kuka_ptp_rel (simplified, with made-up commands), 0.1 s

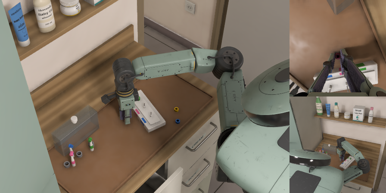R joints 56 106 -83 110 -72 91 -1, 682 8 33, 0 0 -100, 83 -56 0, 15. Torso joints 617. Base. Camera -41 720 1260, 45 -51 -74, -75 -66 0

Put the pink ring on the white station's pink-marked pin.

PTP_REL {A1 0.14, A2 0.52, A3 0.77, A4 -0.32, A5 0.72, A6 0.59, A7 -0.21}
GRIP(10.1)
